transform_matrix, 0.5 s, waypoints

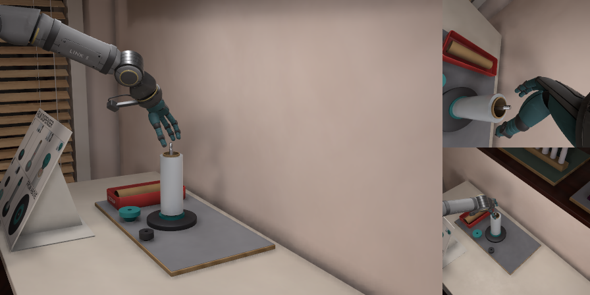R 651 -15 990, 26 -24 -93, 68 73 0, 73, tips 12 -3 104, 18 82 105, 3 83 106. Base. Camera 148 -1105 1241, 50 84 -22, 86 -51 1
matrix: -0.681 0.683 0.264 0.651 0.638 0.730 -0.245 -0.015 -0.360 0.002 -0.933 0.990; gripper: 0.073; thumb: 0.012 -0.003 0.104; index: 0.018 0.082 0.105; middle: 0.003 0.083 0.106
base: 0.000 0.000 0.000

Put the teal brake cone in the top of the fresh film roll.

matrix: -0.869 0.376 0.322 0.585 0.351 0.927 -0.133 0.033 -0.348 -0.003 -0.937 0.975; gripper: 0.067; thumb: 0.013 -0.001 0.104; index: 0.018 0.080 0.105; middle: 0.003 0.080 0.104
